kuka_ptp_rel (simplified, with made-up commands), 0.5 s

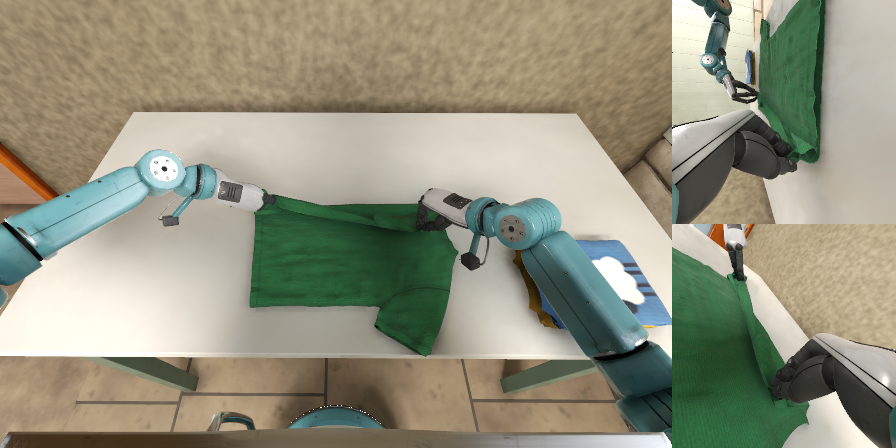R joints 19 30 -20 102 44 -51 -14, 518 -184 831, 21 15 -97, 79 55 26, 0, tips 11 39 125, 21 46 124, 1 50 126. L joints 57 41 -67 78 103 -40 -111, 580 166 840, 63 -17 -76, 29 96 3, 0, tips 14 -40 125, 22 -51 126, 8 -52 126. Torso joints 316. Base. Head 0 54. Camera 138 0 1362, 58 0 -81, 0 -100 0

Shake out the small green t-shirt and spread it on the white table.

R: PTP_REL {A1 -0.02, A2 -0.01, A3 0.01, A4 0.07, A5 -0.06, A6 -0.03, A7 0.04}
L: PTP_REL {A1 2.97, A2 -8.87, A3 3.49, A4 -19.09, A5 7.57, A6 -7.60, A7 1.98}
